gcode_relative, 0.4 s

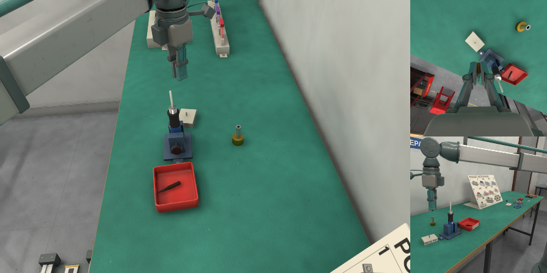R 850 -555 165, 0 0 -100, -82 -57 0, 7. Camera 149 -584 604, 73 -2 -68, -7 -100 -5

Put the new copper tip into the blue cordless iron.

G91 G1 X-61.8 Y15.9 Z30.7 A0.2 B0.4 C-0.8 S0.0
